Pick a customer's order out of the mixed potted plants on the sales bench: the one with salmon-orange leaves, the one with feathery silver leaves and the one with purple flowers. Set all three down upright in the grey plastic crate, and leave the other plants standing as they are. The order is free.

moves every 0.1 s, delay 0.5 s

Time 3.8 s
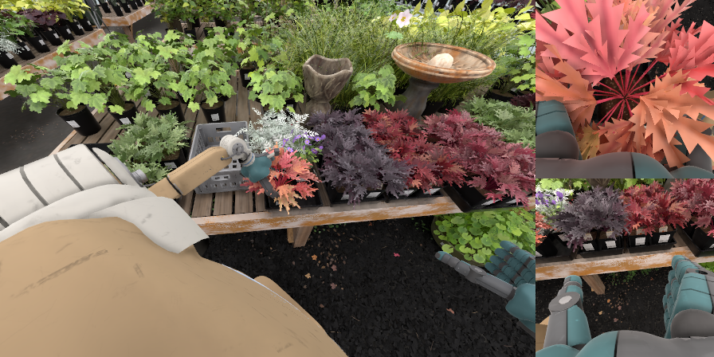C551 R650637286493548588599511502157t500404681i543593684m514593684r486593684l457593684e599604166 L506657371556582507513500401143t500586680i543417683m514417683r486417683l457417683e411606307

L501504499
L500504500
L500504500
L500504500
L501504499
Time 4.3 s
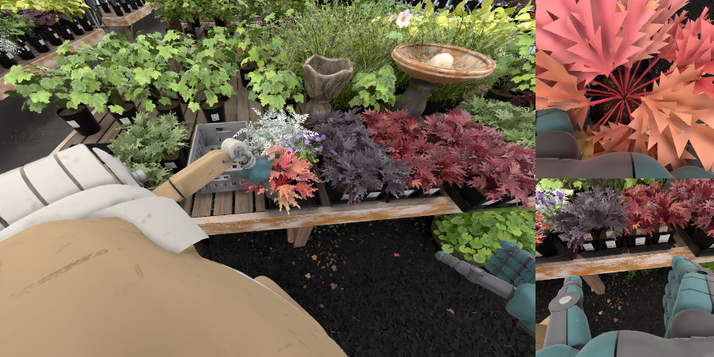C551 R650637286493548588599511502157t500404681i543593684m514593684r486593684l457593684e599604166 L507660370556582507513500401143t500586680i543417683m514417683r486417683l457417683e413608305

L501504499
L501504499
hold
L499500500
hold
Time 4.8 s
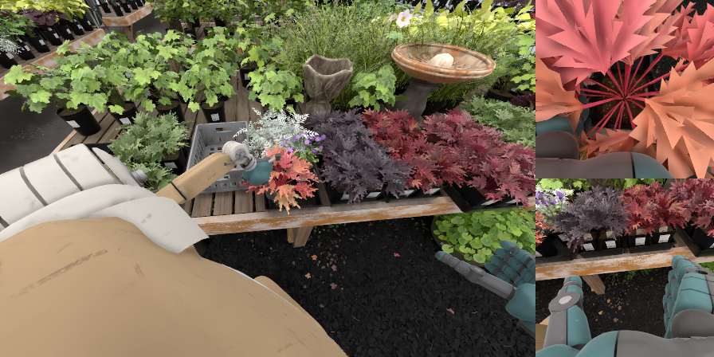C551 R650637286493548588599511502157t500404681i543593684m514593684r486593684l457593684e599604166 L507663370556582507513500401143t500586680i543417683m514417683r486417683l457417683e414610304

hold
L501503499t500498500i500502500m500502500r500502500l500502500
L502508499501501500500t500493500i500507500m500507500r500507500l500507500
L502510500t500488500i500512500m500512500r500512500l500512500
L502508500t500488500i500512500m500512500r500512500l500512500
L501504499t500489500i500512500m500512500r500512500l500512500
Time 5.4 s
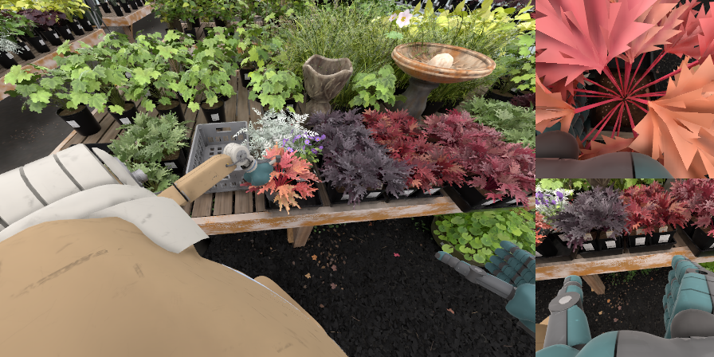C551 R650637286493548588599511502157t500404681i543593684m514593684r486593684l457593684e599604166 L508664371556582507513500401143t500586680i543417683m514417683r486417683l457417683e415610304

Lt500489500i500512500m500512500r500499500l500512500
Lt500496500i500499500m500499500r500499500l500499500
Lt500494501i500501500m500501500r500501500l500501500
Lt500486502i500504501m500504501r500504501l500504501
Lt500481502i500508501m500508501r500508501l500508501
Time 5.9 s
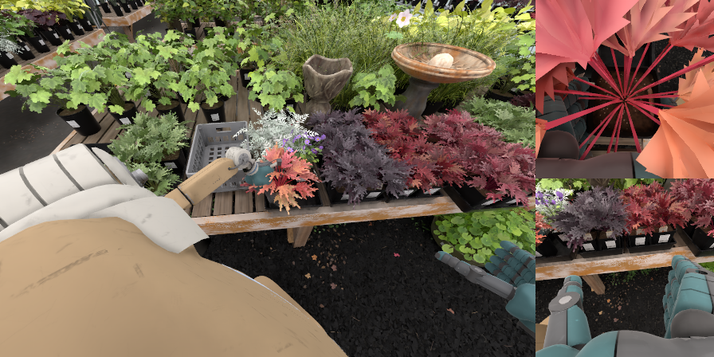C551 R650637286493548588599511502157t500404681i543593684m514593684r486593684l457593684e599604166 L509669371556582507512501401118t500574681i543430684m514430684r486430684l457430684e418612302

hold
Lt500481501i500509501m500510501r500510501l500509501
hold
hold
Lm500509500r500509500
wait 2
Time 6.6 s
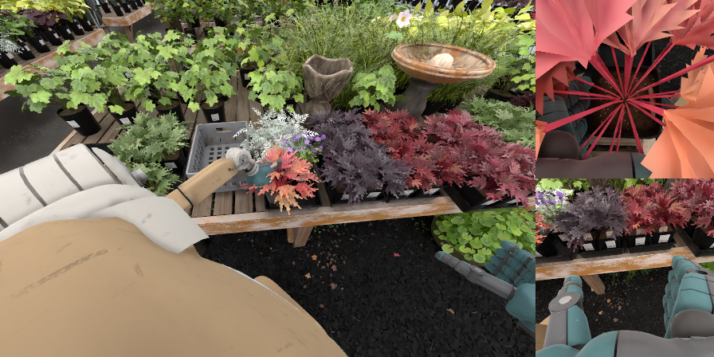C551 R650637286493548588599511502157t500404681i543593684m514593684r486593684l457593684e599604166 L509669370556582508512501401113t500571681i543433684m514433684r486433684l457433684e418613302

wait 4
L499488500
L499475500
L500460500500500499500
L499451499
L499444500
L499443501
L498443503500499499500
L494445506500497499500
L485450513500493500500
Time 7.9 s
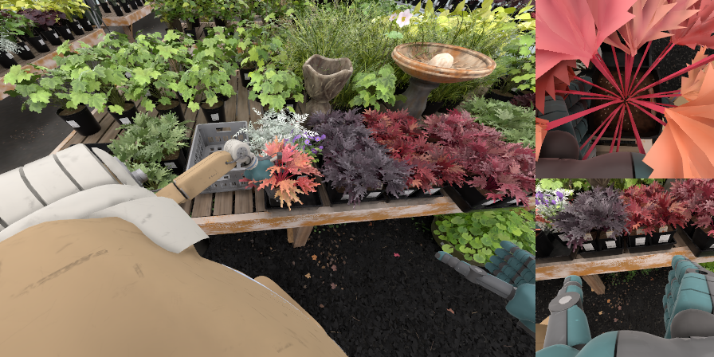C551 R650637286493548588599511502157t500404681i543593684m514593684r486593684l457593684e599604165 L509655370556582508513500401113t500571681i543433684m514433684r486433684l457433684e413607307

L477458521500488500500
L471471527500484499500
L467483531501482499500
L465492532501482499500
L465496532500482499500
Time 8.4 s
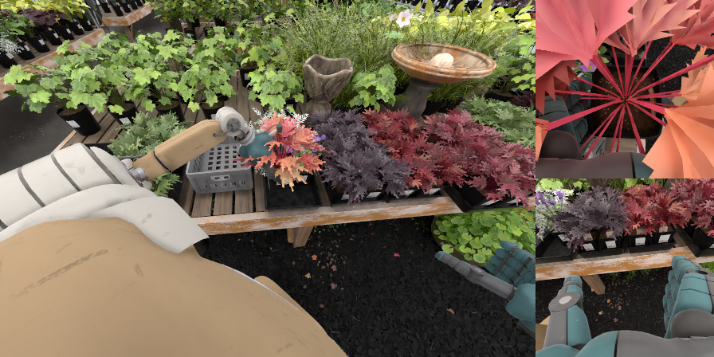C551 R650637286493548588599511502157t500404681i543593684m514593684r486593684l457593684e599604165 L505627374555583511519500402113t500571681i543433684m514433684r486433684l457433684e400586322

L465498532500481500500
L466497532501481500500
L466497532501481500500
L466497532501482500500
L466497531501482501500
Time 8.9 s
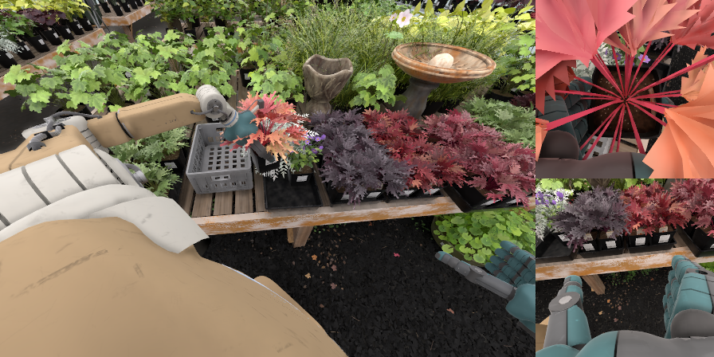C551 R650637286493548588599511502157t500404681i543593684m514593684r486593684l457593684e600604165 L489619390550582527549499413113t500571681i543433684m514433684r486433684l457433684e388560324

L466496531501481501500
L466497531501481500500
L467498531500481500500
L468503530500482500500
L470509529501483501500
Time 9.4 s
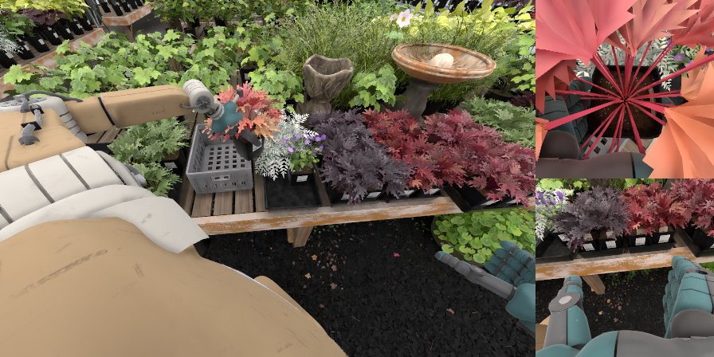C551 R650637286493548588599511502157t500404681i543593684m514593684r486593684l457593684e600604165 L470619409538582542576499435113t500571681i543433684m514433684r486433684l457433684e386552324

L476521522501486501500
L484531515501490500500
L491537507501494500500
L497537501
L500536498
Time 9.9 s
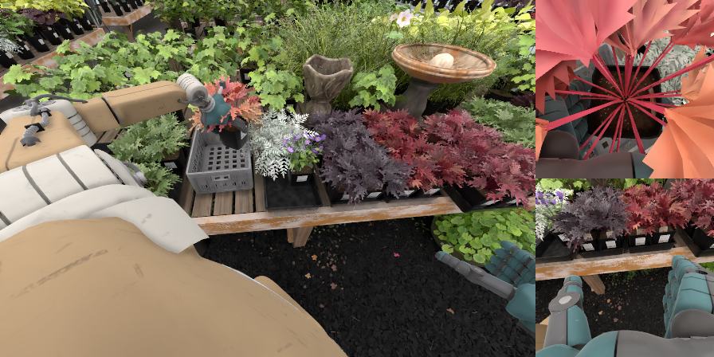C551 R650637286493548587599511502157t500404681i543593684m514593684r486593684l457593684e600604165 L453622427521583552593499464113t500571681i543433684m514433684r486433684l457433684e389558326

L501536497
L502535497
L503532498
L505525499
L507517500
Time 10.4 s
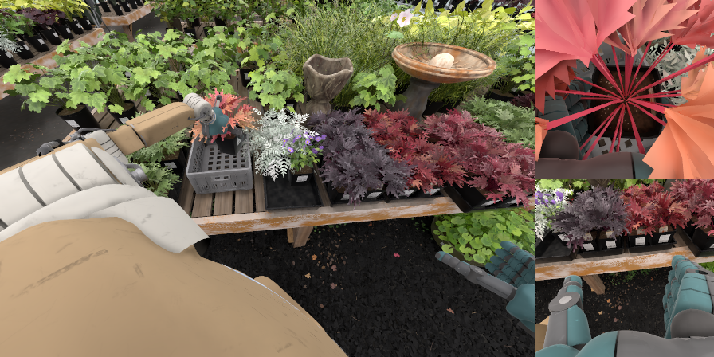C551 R650637286493548587599511502157t500404681i543593684m514593684r486593684l457593684e600604165 L448642432516583554596499474113t500571681i543433684m514433684r486433684l457433684e396577324

L507512500
L506510500
L505510499
L504509499
L503508498
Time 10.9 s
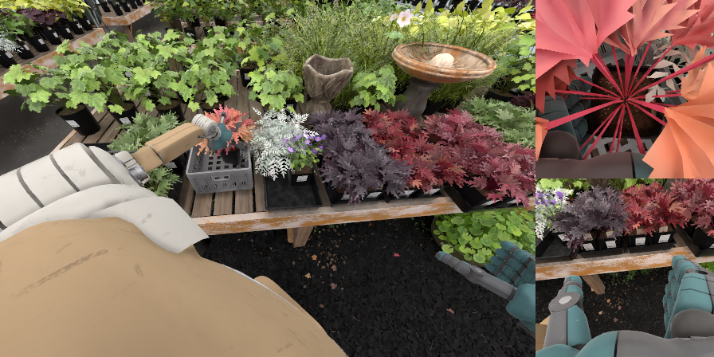C551 R650637286493548587599511502157t500404681i543593684m514593684r486593684l457593684e600604165 L449659432516583554596499473113t500571681i543433684m514433684r486433684l457433684e404589322

L502506499
L501503498
hold
hold
hold
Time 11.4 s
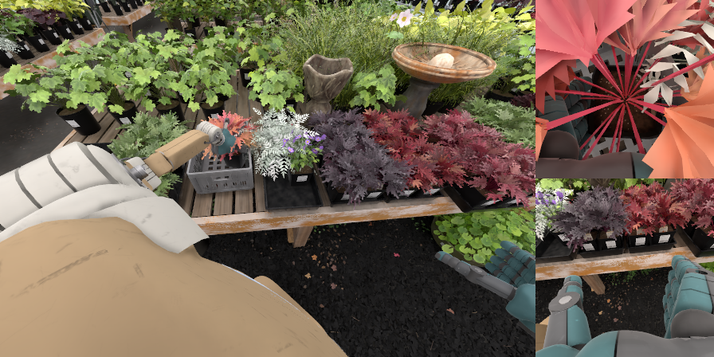C551 R650637286493548587599511502157t500404681i543593684m514593684r486593684l457593684e600604165 L451666432516583554596499473113t500571681i543433684m514433684r486433684l457433684e409594321

L500498499t500490501i500504500m500504500r500504500l500504500
Lt500499500i500499500m500499500r500499500l500499500
L500498499t500501500
Lt500502500i500499500m500499500r500499500l500499500
Lt500502500i500498500m500498500r500498500l500498500
Lt500503500i500497500m500497500r500497500l500497500
Lt500504500m500497500r500497500
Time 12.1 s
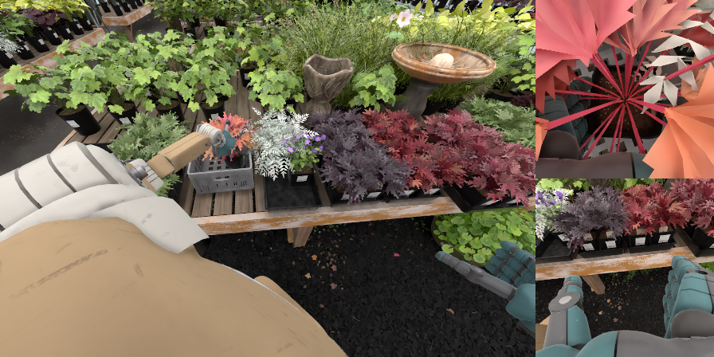C551 R650637286493548588599511502157t500404681i543593684m514593684r486593684l457593684e600604165 L451667432516582554596499473113t500572681i543432684m514432684r486432684l457432684e410595321

Lt500505500r500497500
Lt500505500r500498500
Lt500505500r500499500
Lt500505500
hold
L501493498
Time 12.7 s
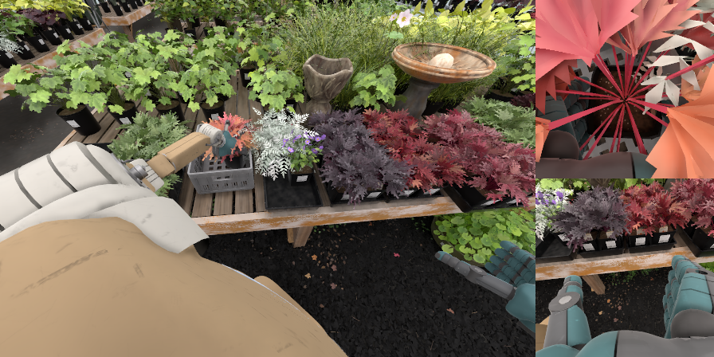C551 R650637286493548588599511502157t500404681i543593684m514593684r486593684l457593684e600604165 L451667433516582554596499474119t500574681i543428684m514428684r486428684l457428684e410595321

L501485498t500504499
L501474498
L501466498
L500459499t500503499
L500455500t500502499
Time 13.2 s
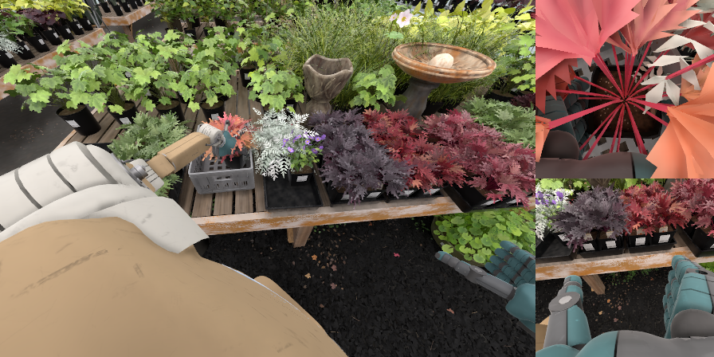C551 R650637286493548588599511502157t500404681i543593684m514593684r486593684l457593684e600604165 L451667432516582554596499474122t500576681i543428684m514428684r486428684l457428684e410594321

L500456500
L499461500t500498500i500499500m500499500r500499500l500499500
L499469500
L499478499
L500486499i500499500m500499500r500499500l500499500
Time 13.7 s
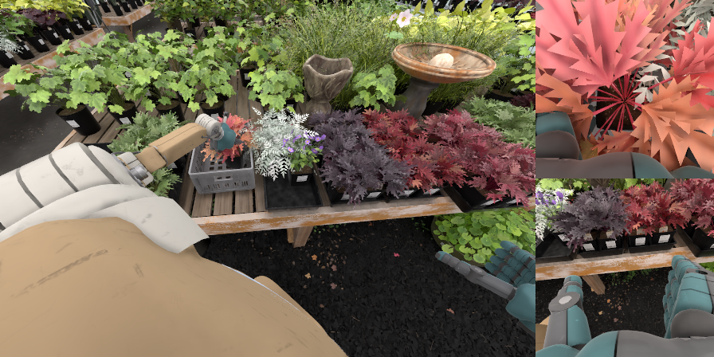C551 R650637286493548588599511502157t500404681i543593684m514593684r486593684l457593684e600604165 L452652432516582555596499474125t500579681i543428684m514428684r486428684l457428684e402585323

hold
hold
hold
hold
L500497498
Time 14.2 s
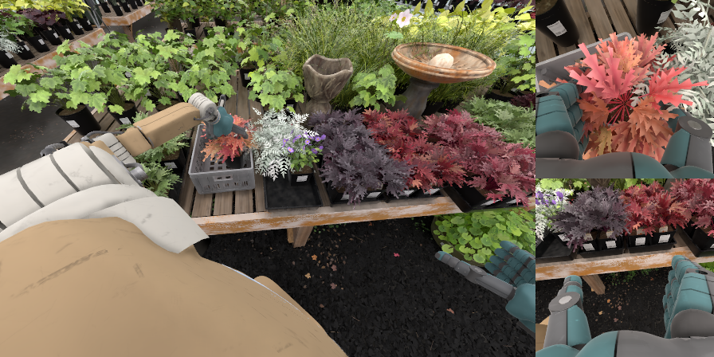C551 R650637286493548588599511502157t500404681i543593684m514593684r486593684l457593684e600604165 L452636433516582554596499474125t500578680i543427684m514427684r486427684l457427684e397576326

hold
L500497498
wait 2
L500487498t500503500i500496500m500496500r500496500l500496500
L500474498t500508500i500491500m500491500r500491500l500491500
L500460499t500508500i500491500m500491500r500491500l500491500
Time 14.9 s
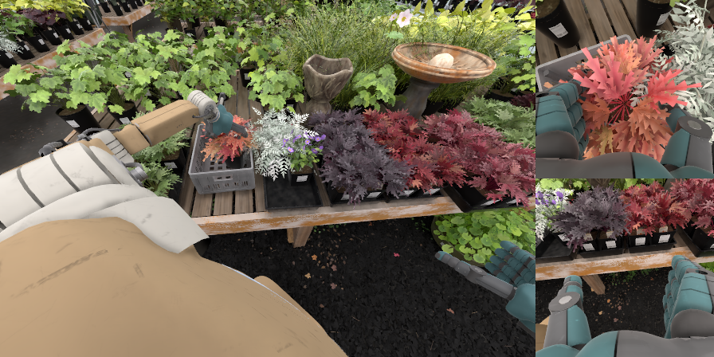C551 R650637286493548588599511502157t500404681i543593684m514593684r486593684l457593684e600604165 L452635432516582554596499473125t500578680i543427684m514427684r486427684l457427684e397575326

L500451499
L503446499500502500500
L507448499500505500500
L515462501500511501500
L522480502499516501500
L526493503499519500500
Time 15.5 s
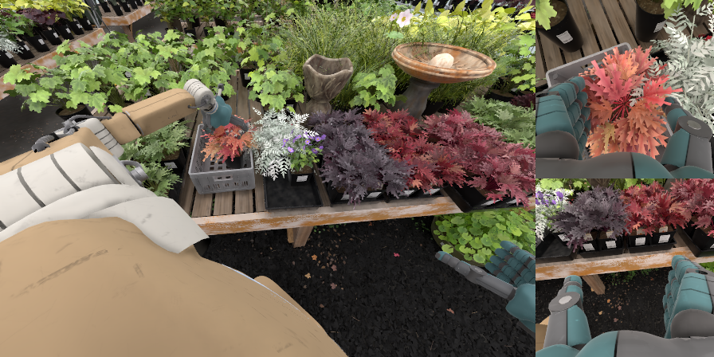C551 R650637286493548588599511502157t500404681i543593684m514593684r486593684l457593684e600604165 L452621432516582555596499474141t500585680i543418684m514418684r486418684l457418684e393563329

L527497503499519500500
L526498503500519501500
L526498502500519501500
L526498502500519501500
L527498503500518501500
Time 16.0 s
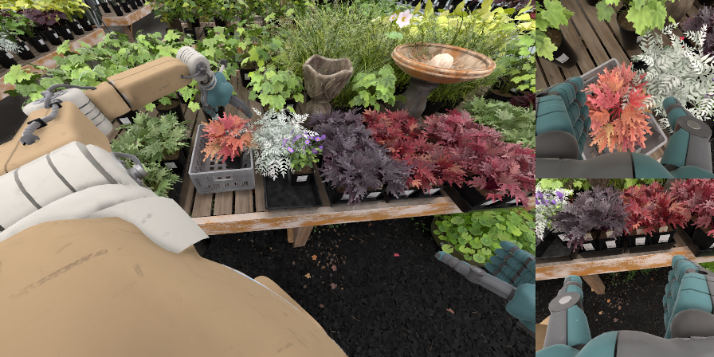C551 R650637286493548587599511502157t500404681i543593684m514593684r486593684l457593684e600604166 L461605434526583549588500453143t500586680i543417684m514417684r486417684l457417684e395556334

L527498503500518501500
L526498503500518501500
L526498502500518501500
L527498502499519501500
L527497503499519501500
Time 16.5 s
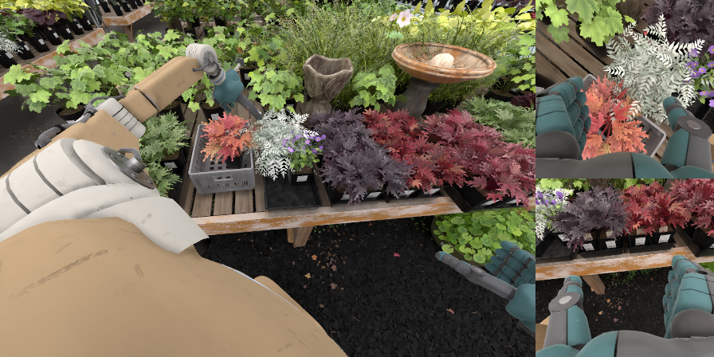C551 R650637286493548587599511502157t500404681i543593684m514593684r486593684l457593684e600604165 L475605436540584536566501425143t500586680i543417684m514417684r486417684l457417684e409565341

L527498503500518501500
L526500503500517501500
L524504502500517501500
L518515500500513501500
L510527498501506501500
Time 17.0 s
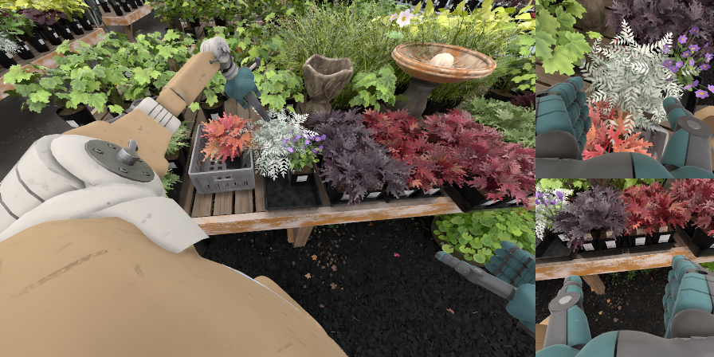C551 R650637286493548587599511502157t500404681i543593684m514593684r486593684l457593684e599604165 L490605438549585518535500406143t500586680i543417684m514417684r486417684l457417684e429567350

L503527498501502501500
L499519498
L499507499
hold
L500497498
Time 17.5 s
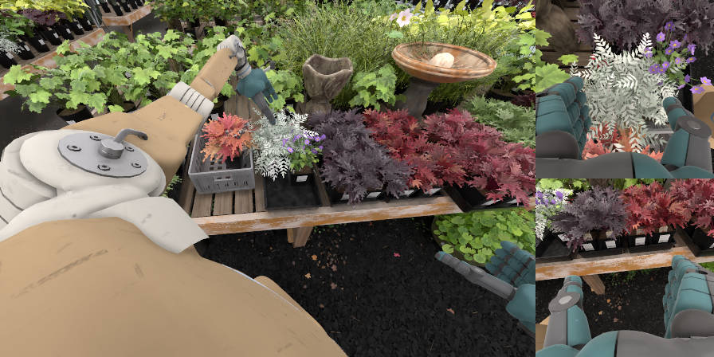C551 R650637285493548587599511502157t500404681i543593684m514593684r486593684l457593684e599604165 L501613439551586505510499400143t500586680i543417684m514417684r486417684l457417684e448562355

hold
hold
hold
hold
L499497496
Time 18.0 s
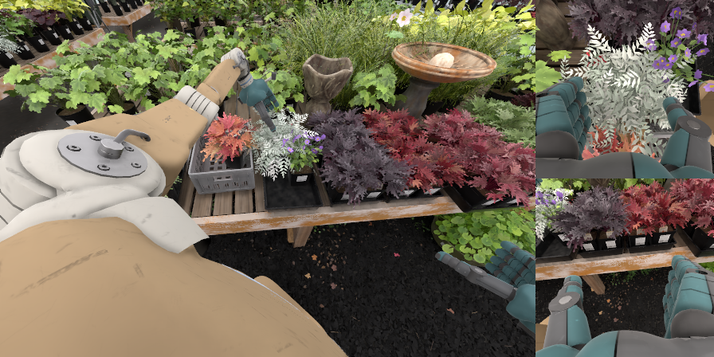C551 R650637285493548588599511502157t500404681i543593684m514593684r486593684l457593684e599604165 L501618440551586505510500400143t500586680i543417684m514417684r486417684l457417684e450563355

hold
hold
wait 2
R500503499e501505505 L500502497e507500502
R500509498e501511505 L500508497e507507502
R500516498e502517504 L500516497e506515502
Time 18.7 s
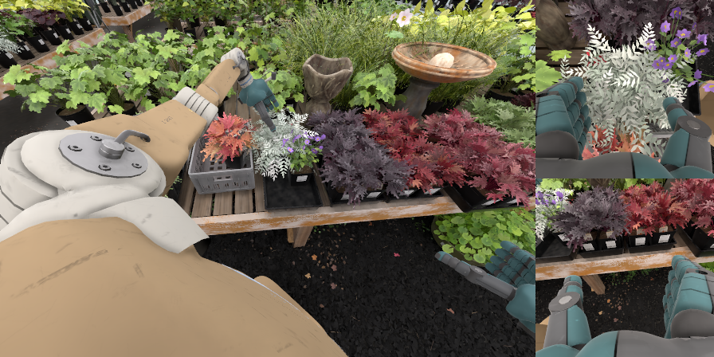C551 R650637285493548588599511502157t500404681i543593684m514593684r486593684l457593684e599604165 L501618439551586505510500400143t500586680i543417684m514417684r486417684l457417684e449564355

R500521499e501522505 L500520498e506519502
R500525499e500524506 L499525498e506521502
R500523499e501523505 L499522498e505521502
R500521498e502522504 L499521497e505521502
R500519498e502521504 L499518498e505520502
R499520499e502521504 L500519497e505520502
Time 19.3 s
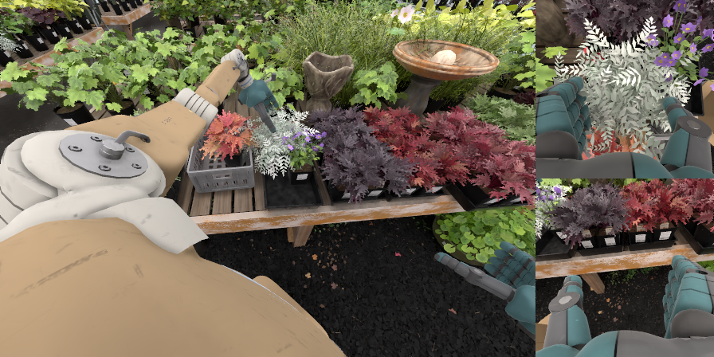C551 R649638285493548587599511502157t500404681i543593684m514593684r486593684l457593684e599604164 L501619439551586505510500400143t500586680i543417684m514417684r486417684l457417684e448565354

R499518499e503520504 L500516498e505519503
R500517499e503520504 L500516498e504520503
R500519499e503521504 L500518498e504520503
R500518499e503521504 L500518498e504521503
R500518499e503521503 L499517498e503521503
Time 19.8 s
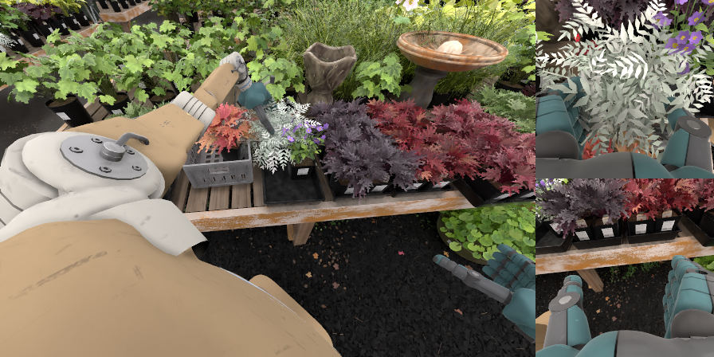C551 R648640284493548587599511502157t500404681i543593684m514593684r486593684l457593684e598604163 L499621437551586505510500400143t500586680i543417684m514417684r486417684l457417684e446566353

R500519499e503521503 L499518498e503521503
R500518499e503521503 L499517498e503521503
R500512499e506518501 L500511498e502520503
L500503498e503511503
hold
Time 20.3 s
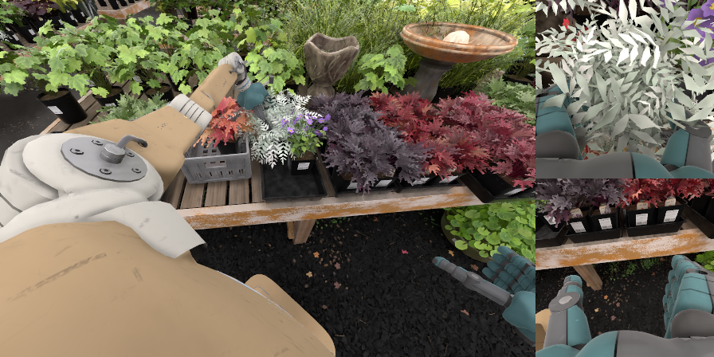C551 R647639282493548587599511502157t500404681i543593684m514593684r486593684l457593684e597604160 L498620436551586505510500400143t500586680i543417684m514417684r486417684l457417684e444568352

hold
R500500499
hold
hold
L501499498
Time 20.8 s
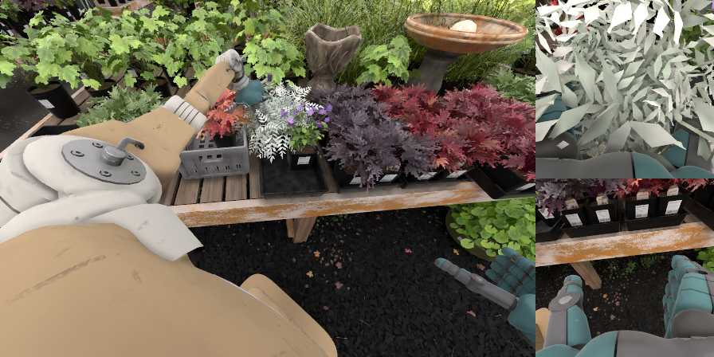C551 R646636281493548588599511502157t500404681i543593684m514593684r486593684l457593684e598602157 L497617434551586505510500400143t500586680i543417684m514417684r486417684l457417684e440568351

L501501497
L502503497
L502504498
L502504498500500499500
L502504498
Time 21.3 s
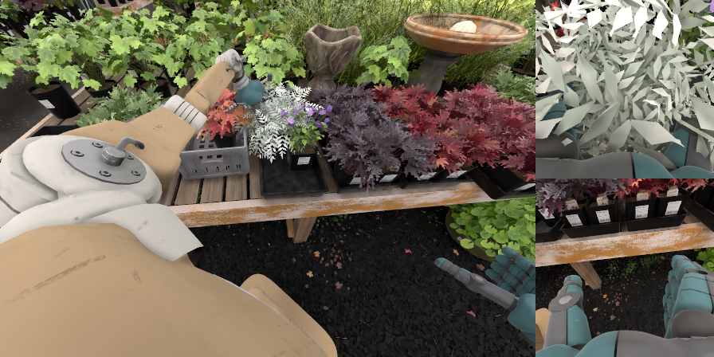C551 R646637281493548588599511502157t500404681i543593684m514593684r486593684l457593684e598602158 L497618434551586505510500400143t500586680i543417684m514417684r486417684l457417684e441568351

L501504498
L502503498
L502503497
L501504497
L501504498
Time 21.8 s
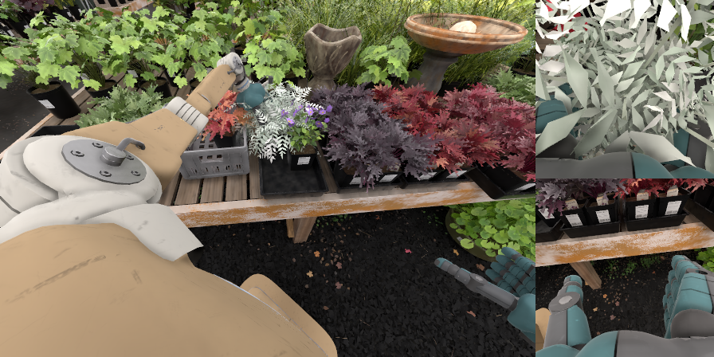C551 R646637281493548588599511502157t500404681i543593684m514593684r486593684l457593684e598602158 L498621434552586505510500400143t500586680i543417684m514417684r486417684l457417684e442569351

L501503499
L501503499
L501503498
L501504498
L501504498
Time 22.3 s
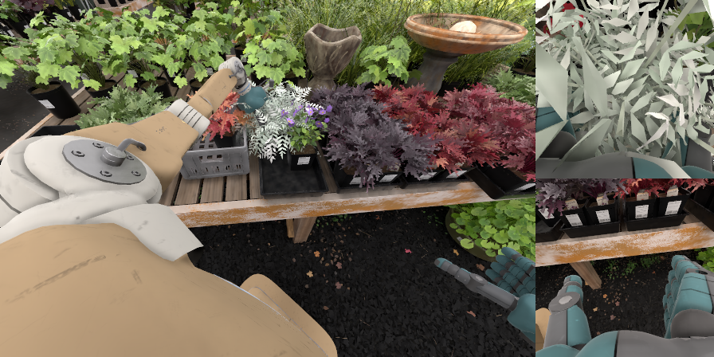C551 R646637281493548588599511502157t500404681i543593684m514593684r486593684l457593684e598602158 L499624434552586505510500400143t500586680i543417684m514417684r486417684l457417684e443570351

L501503498
L501502498
hold
hold
hold
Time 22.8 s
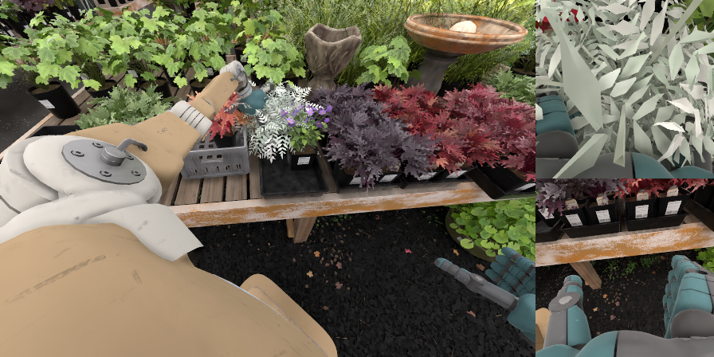C551 R646637281493548588599511502157t500404681i543593684m514593684r486593684l457593684e598602158 L500627434552586505510500400143t500586680i543417684m514417684r486417684l457417684e444571351

hold
L500503498t500497500i500502500m500502500r500502500l500502500
L501507498t500492500i500508500m500508500r500508500l500508500
L502509498t500488500i500512500m500512500r500512500l500512500
L501507498501500501500t500488500i500511500m500511500r500511500l500511500
L501503498t500489500i500511500m500511500r500511500l500511500
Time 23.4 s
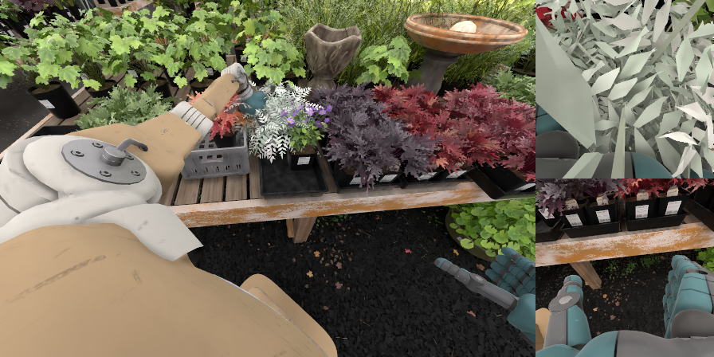C551 R646637281493548588599511502157t500404681i543593684m514593684r486593684l457593684e598602158 L500628434552586505510500400143t500586680i543417684m514417684r486417684l457417684e444571351

Lt500489500i500511500m500511500r500511500l500511500
Lt500501500i500499500m500499500r500499500l500499500
Lt500494501i500500501m500499500r500499500l500500501
Lt500486502i500502501m500502501r500502501l500503501
Lt500480502i500507501m500507501r500507501l500507501
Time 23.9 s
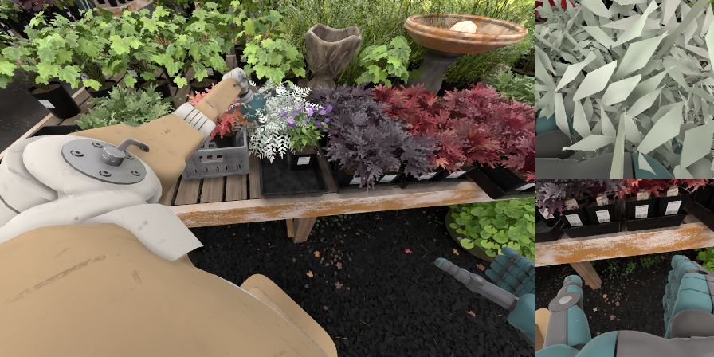C551 R646637281493548588599511502157t500404681i543593684m514593684r486593684l457593684e598602158 L501632434551586505510500400118t500574681i543430684m514430684r486430684l457430684e446572350

hold
Lt500482500i500509500m500509500r500509500l500508500
hold
hold
Lt500482501
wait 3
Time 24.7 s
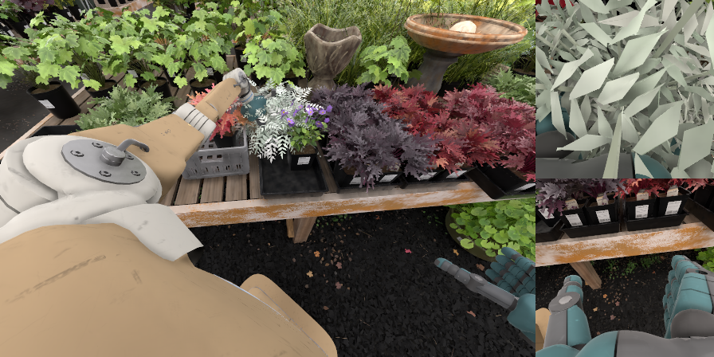C551 R646637281493548588599511502157t500404681i543593684m514593684r486593684l457593684e598602158 L501632434551586505509500400113t500571680i543432684m514432684r486432684l457432684e446572350

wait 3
L499487498
L499474498
L500458499
L500447498
L500442498
L499441499500500499500
L499441500500499499500
L497441501500498499500
L493443504500496499500
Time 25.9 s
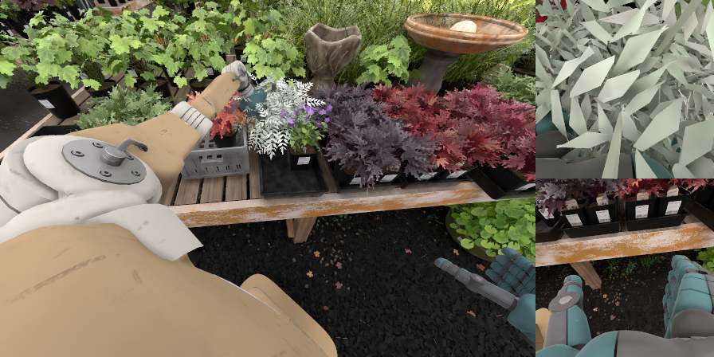C551 R646637280493548587599511502157t500404681i543593684m514593684r486593684l457593684e598602158 L501621434551586505510500400113t500571680i543432684m514432684r486432684l457432684e443569351

L489446509500493500500
L482453516500488500500
L477463522500484499500
L474476524500482499500
L473485525501481500500
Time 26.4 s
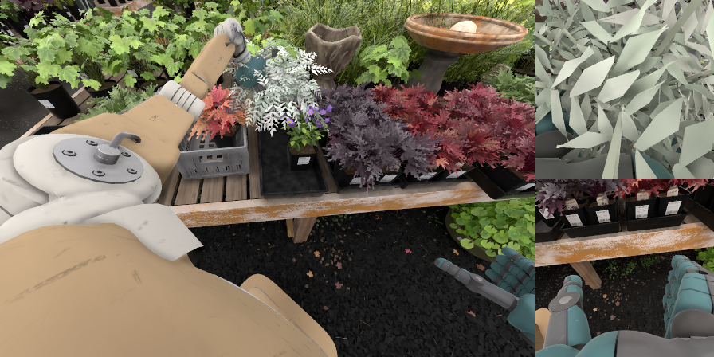C551 R646637281493548588599511502157t500404681i543593684m514593684r486593684l457593684e598602158 L500591435551586506512500401113t500571680i543432684m514432684r486432684l457432684e441556355

L473493525501480500500
L473496524501481500500
L473497522501481500500
L472497519501481501500
L471497514502481501500
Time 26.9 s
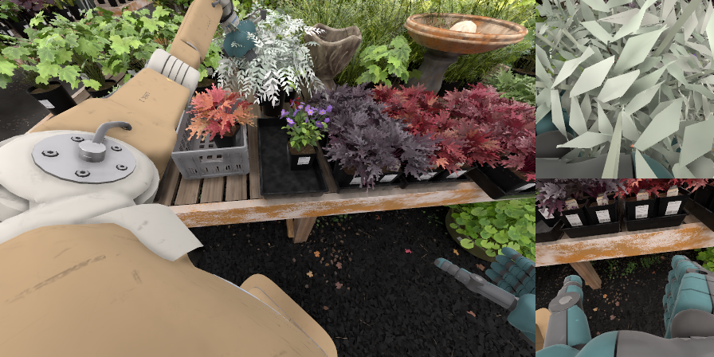C551 R646637281493548588599511502157t500404681i543593684m514593684r486593684l457593684e598602158 L489573447548586519538499407113t500571680i543432684m514432684r486432684l457432684e442542357

L471497510502481501500
L469498507501481500500
L469497504501481500500
L469497499501481500500
L468496495501481500500
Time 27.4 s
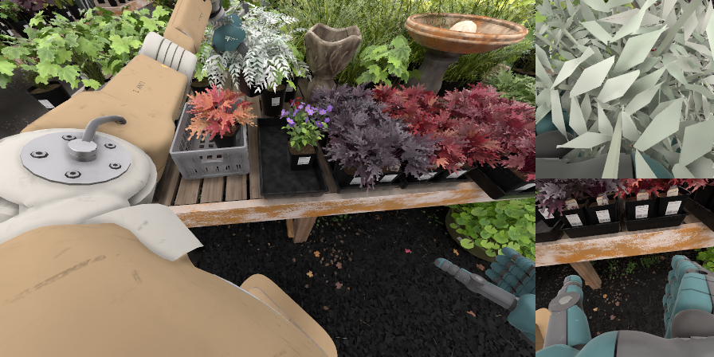C551 R646637280493548588599511502157t500404681i543593684m514593684r486593684l457593684e598602158 L474572460538586534568499426113t500571680i543432684m514432684r486432684l457432684e442538357

L467496491501481500500
L466497488501481500500
L466497484500481500500
L465497482500481500500
L465499481500482500500
